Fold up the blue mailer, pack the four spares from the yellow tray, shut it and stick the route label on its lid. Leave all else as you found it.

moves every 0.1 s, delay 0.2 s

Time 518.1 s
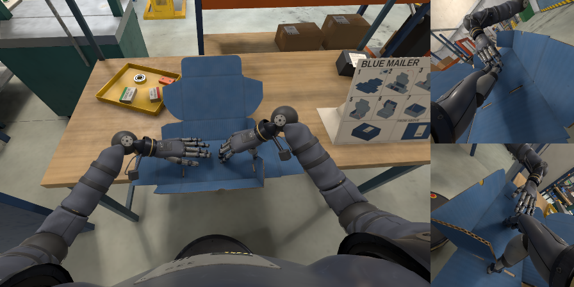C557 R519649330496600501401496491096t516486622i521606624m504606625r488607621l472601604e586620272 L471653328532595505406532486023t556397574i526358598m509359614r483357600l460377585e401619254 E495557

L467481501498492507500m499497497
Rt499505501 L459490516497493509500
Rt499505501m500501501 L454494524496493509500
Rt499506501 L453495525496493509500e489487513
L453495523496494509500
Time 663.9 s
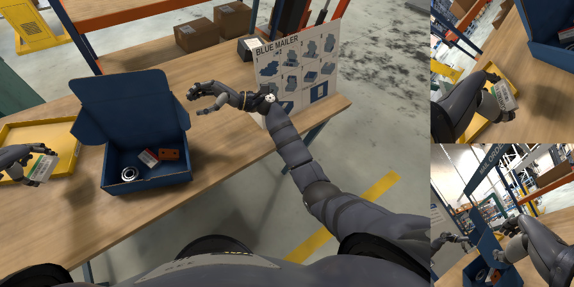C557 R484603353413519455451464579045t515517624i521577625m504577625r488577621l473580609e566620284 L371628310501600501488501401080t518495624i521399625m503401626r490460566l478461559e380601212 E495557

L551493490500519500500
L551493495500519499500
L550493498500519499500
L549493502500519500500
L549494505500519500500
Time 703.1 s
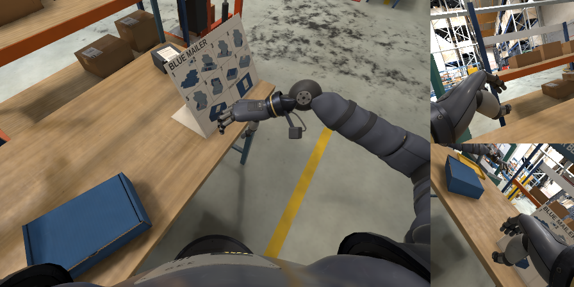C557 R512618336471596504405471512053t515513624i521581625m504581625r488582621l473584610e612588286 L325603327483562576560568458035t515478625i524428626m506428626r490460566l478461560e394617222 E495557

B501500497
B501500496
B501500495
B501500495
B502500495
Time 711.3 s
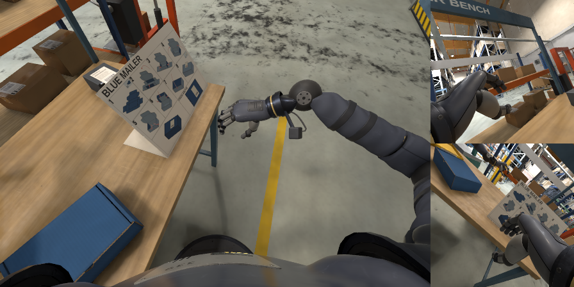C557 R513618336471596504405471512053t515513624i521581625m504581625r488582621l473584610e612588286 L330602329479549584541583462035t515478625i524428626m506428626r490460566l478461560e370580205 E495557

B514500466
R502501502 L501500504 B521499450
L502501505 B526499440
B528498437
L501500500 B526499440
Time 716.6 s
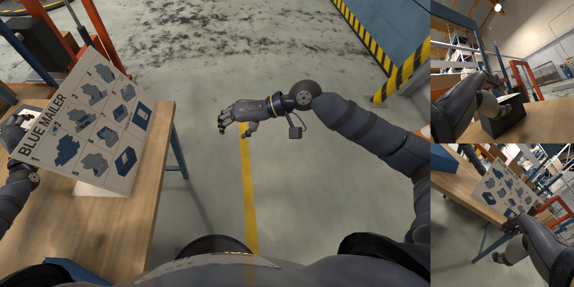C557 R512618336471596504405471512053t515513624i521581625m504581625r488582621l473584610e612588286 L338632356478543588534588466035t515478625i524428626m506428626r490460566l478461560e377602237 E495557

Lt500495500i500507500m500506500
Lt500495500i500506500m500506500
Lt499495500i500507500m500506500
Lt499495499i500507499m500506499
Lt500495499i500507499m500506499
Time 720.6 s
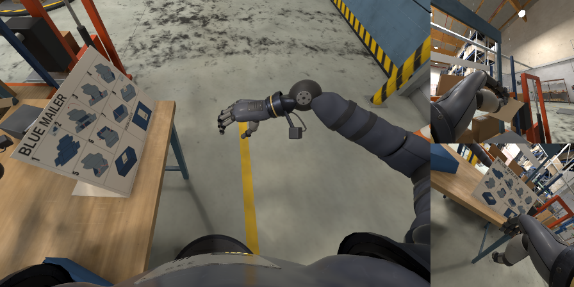C557 R512618336471596504405471512053t515513624i521581625m504581625r488582621l473584610e612588286 L332599351482526595550585486000t515460624i524451625m506449625r490457556l478458551e372594227 E495557

L498500497 B488500542
R499499499 B485499550
B483499557
R499500499 L500499499 B481499563
L500499498 B479499568
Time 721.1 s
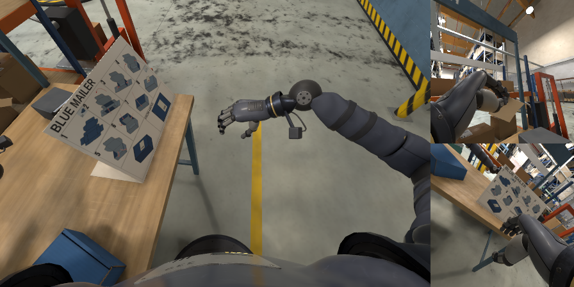C557 R512618336471596504405471512053t515513624i521581625m504581625r488582621l473584610e612588286 L332599351482526595550585486000t515459624i524451625m506449625r490457556l478458551e372594227 E495557

B478498574
B477498578
B476498580
R500500500 B475498581
L500499499500499500500 B475498583
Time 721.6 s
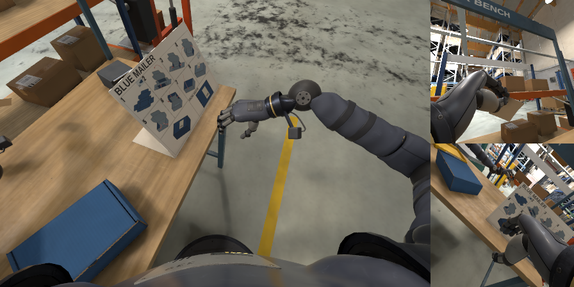C557 R512618336471596504405471512053t515513624i521581625m504581625r488582621l473584610e612588286 L332599351482526595550585486000t515459624i524451625m506449625r490457556l478458551e372594227 E495557

B475498582
B476498580
Lt502489496i497507498 B476498577
B478498573
B479498568
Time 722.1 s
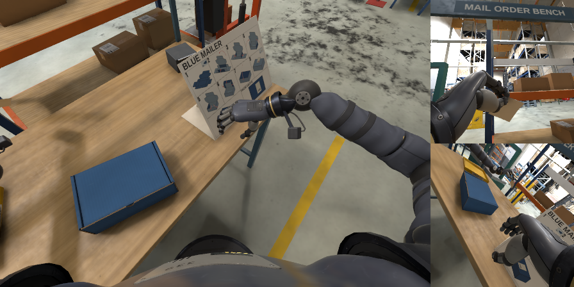C557 R512618336471596504405471512053t515513624i521581625m504581625r488582621l473584610e612588287 L332599351482526595551585486000t515459624i524451625m506449625r490457556l478458551e372594227 E495557

L501499501 B481498562
B483498555
L502500501 B485499547
R501500501 B487499539
L501500501 B490499532
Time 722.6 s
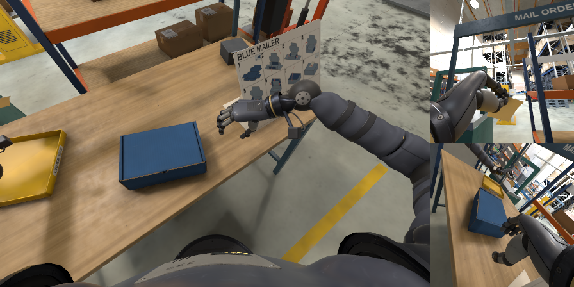C557 R512618336471596504405471512053t515513624i521581625m504581625r488582621l473584610e612588287 L332599351482526595551585486000t515460624i523450625m506449625r490457556l478458551e372594227 E495557

B493499524
R501500501 L501500502 B496499514
R502500500 L501500503500501500500
hold
hold
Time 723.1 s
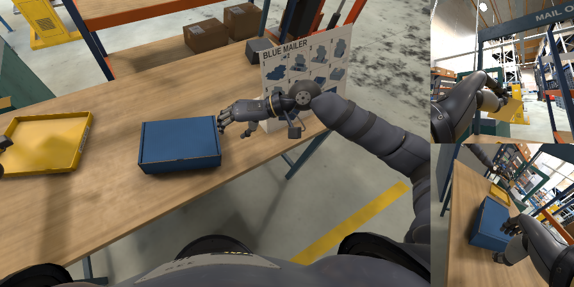C557 R512618336471596504405471512053t515513624i521581625m504581625r488582621l473584610e612588287 L332599351482526595551585486000t515460624i523450625m506449625r490457556l478458551e372595227 E495557

R500500500
hold
hold
L501500500
hold
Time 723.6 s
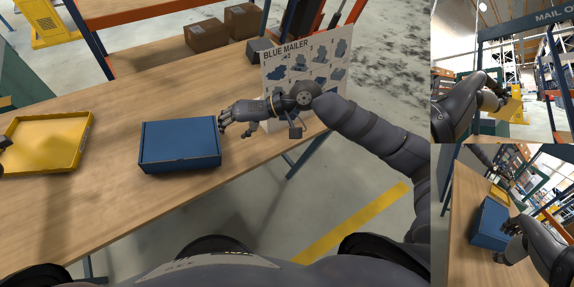C557 R513618336471596504405471512053t515513624i521581625m504581625r488582621l473584610e612588286 L332599351483526595551585486000t515460624i523450625m506449625r490457556l478458551e372594227 E495557

hold
Rm500501501 B500500500
Rt507503501i501505500m500502501
Rt532518499i501516499m500514502r499506501l499501499
Rt551542486i503540489m500536499r498519501l497506498
Rt547562468i505551478m500556487r496546489l492523490
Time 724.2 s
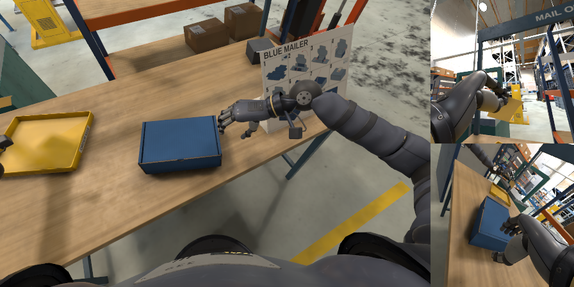C557 R513618336471596504405471512054t519514625i521584625m504582626r488582621l473584610e612588286 L332599351483526595551585486000t515460624i523450625m506449625r490457556l478458551e372594227 E495557

Rt517569455i504539479m500555477r496551480l490532482 Li498508497
Rt489555461m501530483r497535482l491528481
Rt483531477i501508493m501511491l495517485
Ri501506493m500506494r499508492l498508492
Rt495503498m500506494r499506493
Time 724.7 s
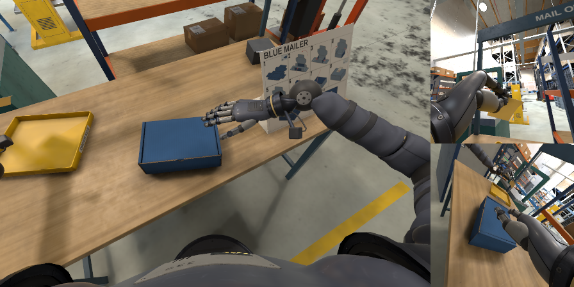C557 R512618336471596504405471512030t564597578i526638603m504648608r483638605l462618591e612588286 L332599351483526595551585486000t515460624i523451625m506449625r490457556l478458551e372594227 E495557

R500501501t498502499i500501499 L514500499500503499500
R500503502t499501500i500499500r500502498 L535500497500507496500
R501505503t500500501 L549499495499510495500
R501505503i500502497 L553498495499511495500e502499483
R500505503t501499501 L553499496500512494500e501498487
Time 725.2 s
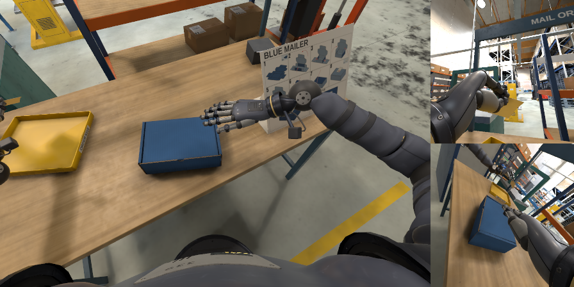C557 R513619336471596504405471512028t556604573i526641600m504654602r482645597l460623585e612588286 L342599350490527596553583482000t515460624i523451625m506449625r490457556l478458551e373595224 E495557

R500505503 L552500496500512494500e502500489
R500505504 L551501496499511495500e503501491
R500504504t499500500 L552500496499511495500
R500504503 L553499496499512494500
R501505503500501500500 L552500497499512495500
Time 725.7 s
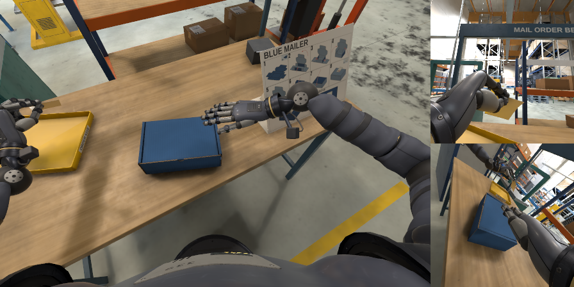C557 R513622338471596504405471512030t557603575i527643597m504654602r482645598l460623585e611589287 L372599348513528595556577469000t515460624i523451625m506449625r490457556l478458551e374596217 E495557

R500505503 L552500497500512495500
R500505503 L552500497500512495500e503505502
R500505504 L552499496499511494500
R501505504 L552499496499511494500m500505498
R501505503 L552500497499511495500
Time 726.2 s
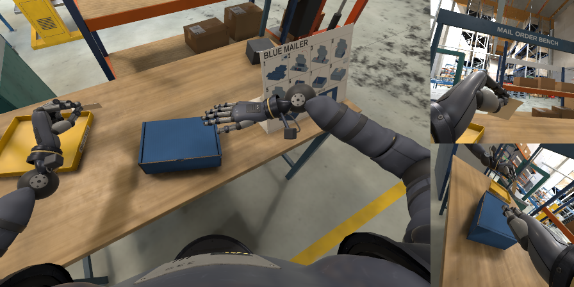C557 R513624340471596504405471512030t556604575i527643597m504654602r482645598l460623585e610590287 L401599346536527589555571456000t515460624i523451625m506449625r490457556l478458551e376599216 E495557

R500504503 L552500497499512495500
R500504504 L551500497500511495500
R500505504 L550501497500510495500
R500505503 L548501497499510495500
R500505503 L545501498499509496500
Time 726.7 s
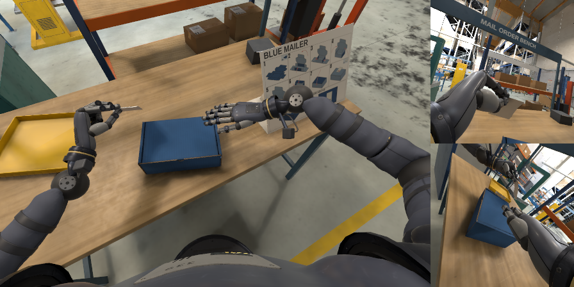C557 R513627342471596504405471513030t556604575i527643597m504654602r482645598l460623585e609591287 L430599343555524580552565445000t515460624i523452625m507449625r490457556l478458551e381605220 E495557

R500505503 L541502499499506497500
R500505503 L538503499499504497500
R500504504 L535504499499503498500
R500504504500501500500 L533505500499501498500
R501504503 L531506501498499499500
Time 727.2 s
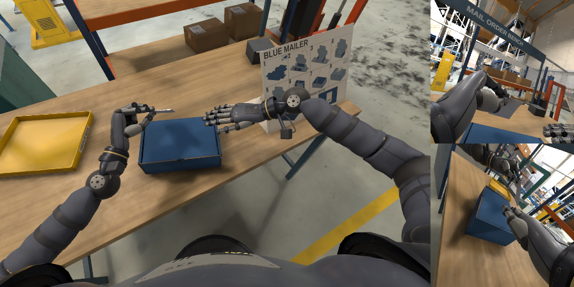C557 R513630344471596504405471513030t556604575i527643597m504654602r482645598l460623585e607593287 L454600342566521572549561437000t515460624i523452625m507449625r490457556l478458551e388613227 E495557

R501505503 L531506501498499499500
R500504503 L523504500
L510502500
hold
hold
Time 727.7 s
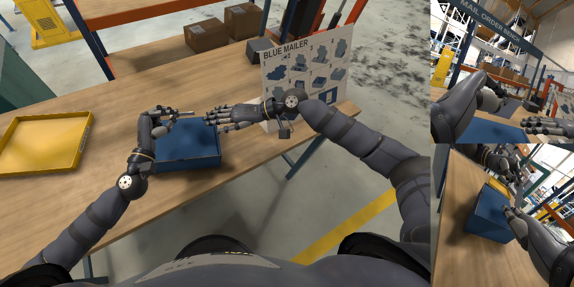C557 R513632346471596504405471513030t556604575i527643597m504654602r482645598l460623585e606594288 L469603342566521572551558436000t515460624i523452625m507449625r490457556l478458551e397620233 E495557

hold
hold
L500508495
L499515490500499500500
L499517488
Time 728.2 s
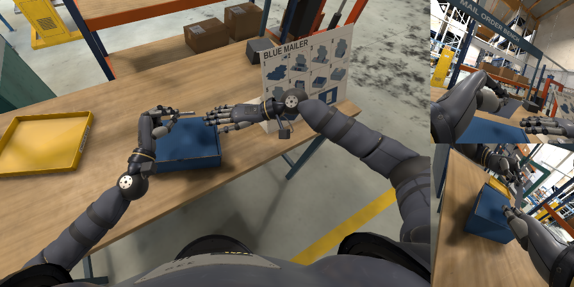C557 R513632346471596504405471513030t556604575i527643597m504654602r482645598l460623585e606594288 L468603342566521572551558436000t515460624i523452625m507449625r490457556l478458551e397620233 E495557

L500515488
L501514488
L501514488
L501514489499500500500
L501514489498500500500
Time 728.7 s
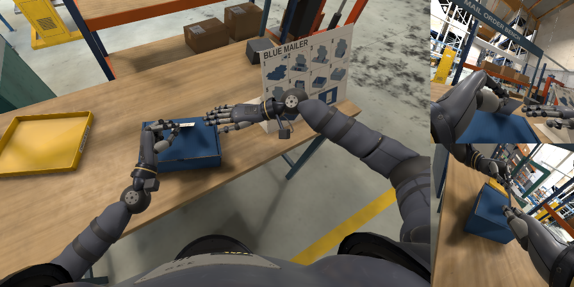C557 R513632346471596504405471513030t556604575i527643597m504654602r482645598l460623585e606594288 L468612336565521573551558437000t515460624i523452625m507449625r490457556l478458551e400621225 E495557

L501515491
L501515493499500500500
L501515494498500500500
L501514495
L500508497
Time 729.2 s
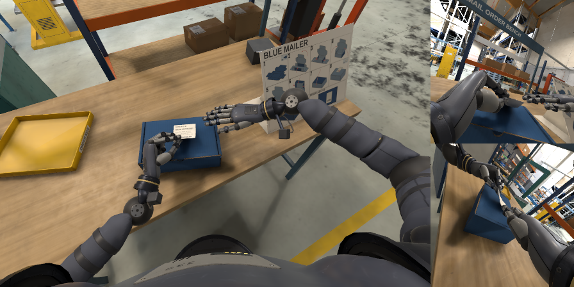C557 R513632346471596504405471513030t556604575i527643597m504654602r482645598l460623585e606594288 L469620331565523572551557435000t515460624i523452625m507449625r490457556l478458551e399620220 E495557

L500503499t503488496i498506498m499506497
hold
hold
R486502499
R471505497
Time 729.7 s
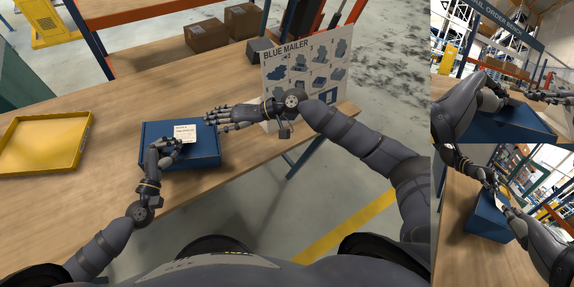C557 R513632346471596504405471513030t556604575i527643597m504654602r482645598l460623585e606594288 L469623330565524572551556435000t515461624i523452625m506450625r490457556l478458551e399620219 E495557

R465506497500499500500
R467507497
R477511498
R488515499
R496517499
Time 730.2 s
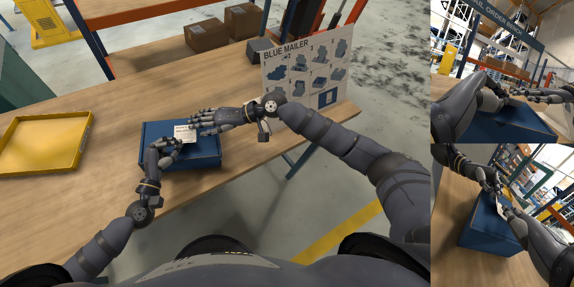C557 R498635344471596504405471513030t556604575i527643597m504654602r482645598l460623585e598598292 L469623330565524572551556435000t515461624i523452625m506450625r490457556l478458551e399620219 E495557

R499518499
R500518500
R500516500
R501513499r500500499
Rm499496505r500499501
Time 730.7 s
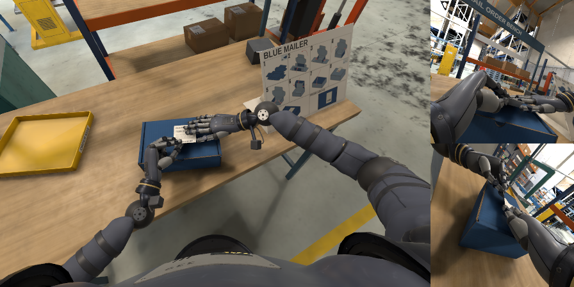C557 R496643345470595505406470513032t556604575i527645595m505656599r482646596l460623585e594602292 L469623330565524572551556435000t515461624i523452625m506450625r490457556l478458551e399620219 E495557

Rr500497503
Ri501496505r500497504
Rm499494507r500496505 Lt502490497i499504499m500504498
Ri501495506m499494508 Lt501497499i500501499m500501499
Ri500494507m499493508r500495506 Lt500501500i500499500m500499500
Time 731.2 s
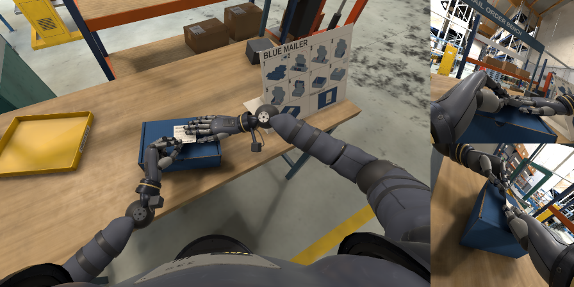C557 R496644345468595505406467512033t556604575i527647593m505657597r482648594l460623585e594603291 L469623330565524572551556435000t515461624i523452625m506450625r490457556l478458551e399620220 E495557

Rm499492509r500494506 Lt500503500i500498500m500498500
Ri500494507m498491509r501494507 Lt500504500i500497501m500497500
Ri501493508m498491509 Lt500504500i500496501m500495500
Rm498492509 Lt501509500i500489500m500491500r500502503l501502503
Rr501495506 Lt501509500i500490500m500492500r500501503l500501503
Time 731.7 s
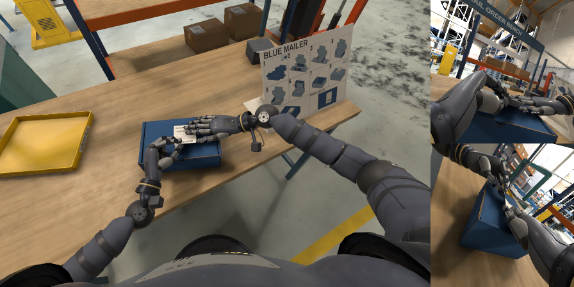C557 R496644345467594506406467512031t556604575i526645595m505655599r482646596l460623585e594603291 L469623330565524572551556435001t514464624i523449626m506447625r490457556l478458551e399620220 E495557

Ri501493507m498492509 Lt502509500r500502506l500501504
R502509499m498491509 L500500500t503506500l500501502
Rm498491509 Ll501502504
Ri500494507m498491509 Lt502501501r500500502
Ri500494507m498491509r501496504 Lt500495501r500500502l501501503
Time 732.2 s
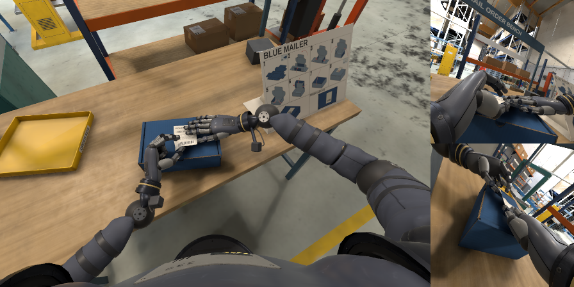C557 R496644345467594506407466512030t556604575i527643597m505654601r482645598l460623585e594603291 L469623330565524572551556435021t515474624i523438626m506438625r490459562l478460555e399620220 E495557

Rm498491510 Lt499494500r500500502
Lr500500502l500500502
Ri500495506r501496504 Lt499497500
hold
Ri500495505 L500501502t500499500
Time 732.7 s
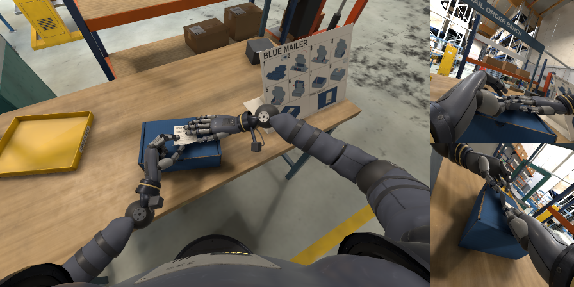C557 R496644345467594506407466512030t556604575i527643598m505654601r482645598l460623585e594603291 L469623330565524572551556435016t515469624i523438626m506438625r490459565l479461559e399620220 E495557

L500501503
hold
Ri500496504
Ri500495504
Rr502497504
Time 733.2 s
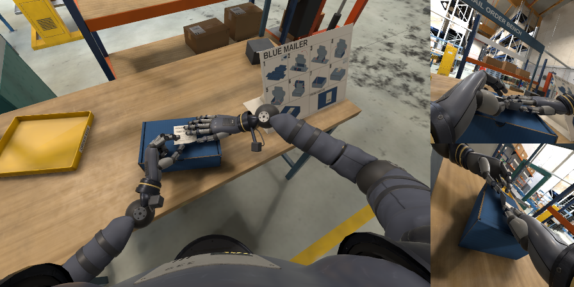C557 R496644345467594506407466512030t556604575i527643598m505654601r482644598l460623585e594603291 L469623330565524572551556435015t515468624i523438626m506438625r490459566l478461560e399620220 E495557

L499501499
Ri499494506m497490510 L499500496
L500499493
Rr501497503 L500500492
L500500492
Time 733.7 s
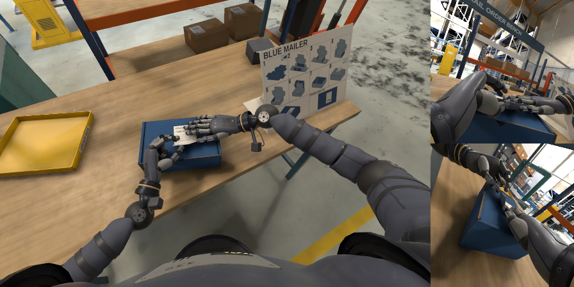C557 R496644345467594506407466512030t556604575i527642597m505654601r482645598l460623585e594603291 L469623329565524572551556435015t515468624i523438626m506438625r490459566l478461560e399620219 E495557

Ri500494506m498490510 L499499492
Rr502497503 L499499491
L499500490
L499500492
Ri499495507m498489510
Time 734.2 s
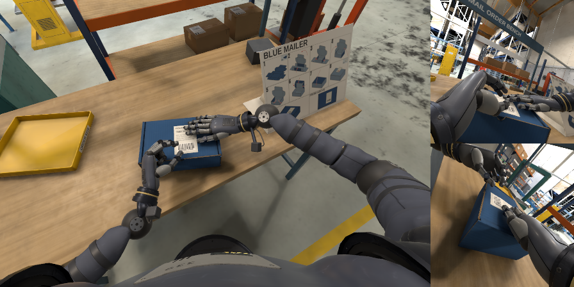C557 R496644345467594506407466512029t556604575i527642597m504654602r482644598l460623585e594603291 L469622323565524572551556435015t515468624i523438626m506438625r490459566l478461560e397618215 E495557

hold
Ri500496505
Ri499493508r502498502
R499510499i499492508m498489511 L498494500t500508500i501492499m500492500
R494509498i500493507 L495481498t500517500i501484499m500484500
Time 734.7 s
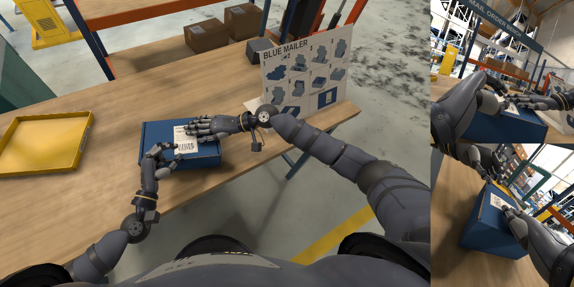C557 R496644345466594506407466512030t556604575i527643598m504653601r482644598l460623585e594603291 L468622321565524572551556435015t515468624i523438626m506438625r490459566l478461560e396617214 E495557

R488509497m498489511r502498503e492498509 L487474497t500519500i500482500m500482500
R485510496i500495504r501499502 L476474498i500487500
R483510496i501497503 L465477500m500494500
R483509495i501498502m501491509r500499500 L458482500
R487509488i501500500m502491509 L456485500
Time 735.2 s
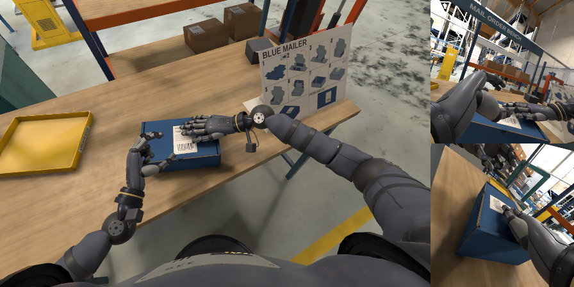C557 R491643345466594506407465513028t556604575i526641600m502652603r484644599l460623585e592603292 L461611320565524572551556435053t515487624i524419625m506419625r490459566l478461560e391612211 E495557

R496509477m503491509r500499500 L455485501
R502508468m504492509r500500501 L455484501
R504508464i501499501m504491509r500500501 L456484499
R508507467i501499501m505491510 L467488499e477454507
R515507474m506491510 L485494501
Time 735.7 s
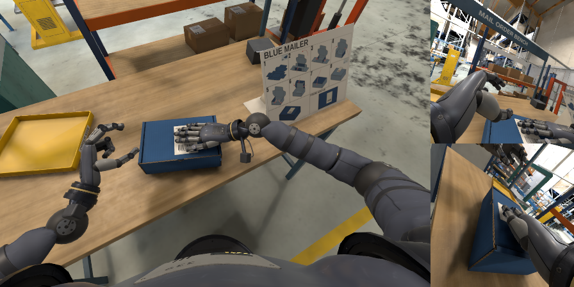C557 R488643335467594506407467514030t556604575i526643597m499654601r483645597l460623585e593604290 L437602320566524572551556435055t515489624i524418625m506418625r490459566l478461560e372589210 E495557

R523507484i501499501m506490510 L496499501
R530506494m507490510
R530506504m506489511
R524506514r500498502
R515506524
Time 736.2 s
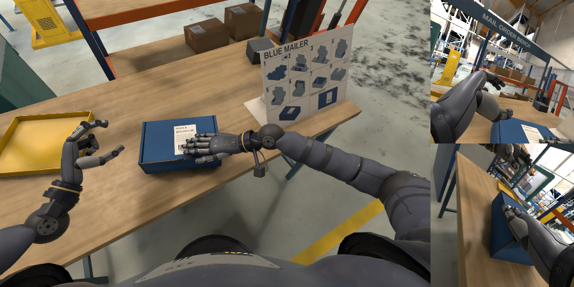C557 R497644326468595505406468513030t556604575i527644597m506654601r483646597l460623585e602602283 L431599320565524572551556435055t515489624i524418625m506418625r490459566l478461560e366577212 E495557

R506506531m500489511r499497503 L500501502
R499506532m497489511
R493507530i499498502m495489511
R489507520i498498502m492489511
R485507502m491489511r498498503
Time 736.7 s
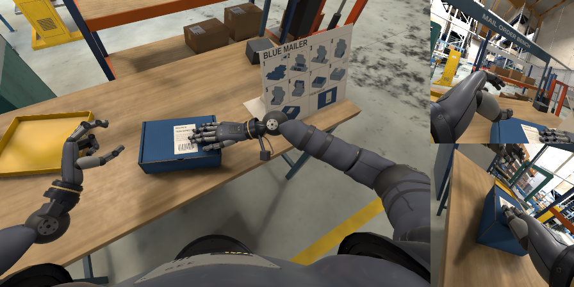C557 R500644339468594505406467511030t556604575i528643597m515653601r484645597l460623585e601601287 L431599320565524572551556435055t515489624i524418625m506418625r490459566l478461560e366577212 E495557

R487508486m491490511
R494508474i499499502m492489511r499498502
R501508467m494489510e512497492
R504508464i501499501m499490510
R504507471i501499501m500490510r502498502
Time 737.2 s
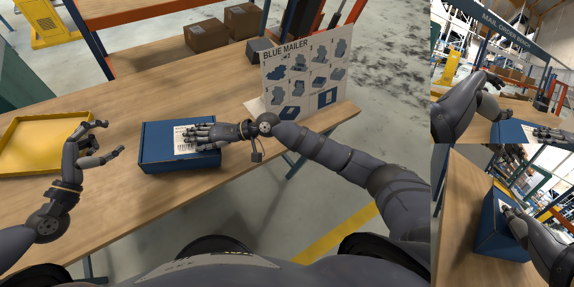C557 R495643335467594506407467513029t556604575i525643598m500653602r480645598l460623585e598602287 L431600320565524572551556435055t515489624i524418625m506418625r490459566l478461560e366577212 E495557

R503507484m503490511
Ri501499501m505490511
Rm507490511r502499502
Ri502499501m508490511
Rm508490511r502498502
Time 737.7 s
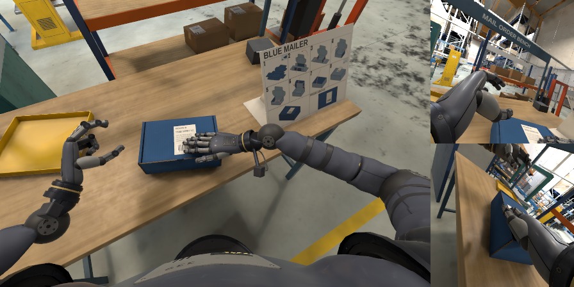C557 R496644326468594506406467514030t556604575i526643597m495653601r481645597l460623585e603602284 L431599320565524572551556435055t515489624i524418625m506418625r490459566l478461560e366577212 E495557

Rm509490511r502499500
Rm509490511 L500500499
Rm510490510r501498502
Rm510490510r501497503
Ri500500501m511490510
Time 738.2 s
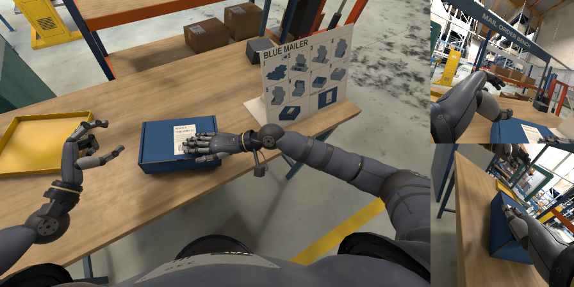C557 R496644327468595505407467514030t556604575i527643597m499654601r483645597l460623585e603602283 L431599319565524572551556435055t515489624i524418625m506418625r490459566l478461560e366577212 E495557

Rm511488511r500497503
R501504497m510488511r500497504
R502493497i499498502m509488511
R504481496i500499500
R513473491i500500499m505492507r500501499
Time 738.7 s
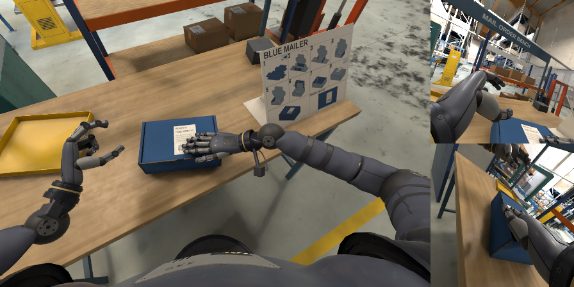C557 R496643326468595505406468514029t556604575i527643598m507652603r483644598l460623585e603601284 L431599319565524572551556435055t515489624i524418625m506418625r490459566l478461560e366577212 E495557

R522472485m497501499r499503497
R531476480i500501499m493508493 L501499499
R535480477m492509492
R536481477m495507494
R536482476m498504496
